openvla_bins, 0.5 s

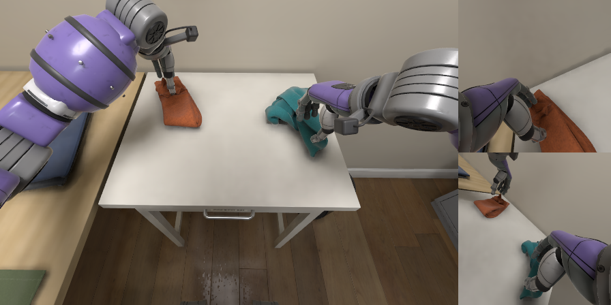R 171 -56 440, -2 48 88, -26 -85 46, 43, tips 15 18 124, 21 76 126, 4 75 125, -13 76 121. L -155 -190 550, 1 57 82, 25 79 -56, 55, tips 15 -12 124, 21 -82 125, 4 -82 125, -12 -82 121. Base. Head 0 56. Camera 1215, 0 -56 -83

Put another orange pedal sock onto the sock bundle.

128 128 128 128 128 128 115 128 128 128 128 128 128 128 128 128 128 128 128 136 155 115 142 137 147 147 128 128 128 128 128 128 128 128 128 128 128 128 128 128 128 128 128
